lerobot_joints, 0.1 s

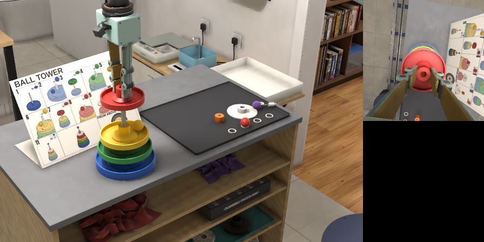R joints -18 59 46 0 76 -25, 1024 316 1143, 0 0 -100, 68 -73 0, 37. Torso joints 228. Base. Camera 731 1785 1888, 6 -86 -50, -100 -8 1
{"j1.pos": -17.7, "j2.pos": 58.7, "j3.pos": 45.8, "j4.pos": -0.1, "j5.pos": 75.8, "j6.pos": -25.2, "grip.pos": 21, "t1.pos": 228.3, "forward.pos": 0.0, "left.pos": 0.0, "turn_left.pos": 0.0}

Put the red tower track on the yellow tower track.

{"j1.pos": -17.7, "j2.pos": 58.6, "j3.pos": 46.7, "j4.pos": 0.0, "j5.pos": 74.9, "j6.pos": -25.3, "grip.pos": 0, "t1.pos": 228.3, "forward.pos": 0.0, "left.pos": 0.0, "turn_left.pos": 0.0}
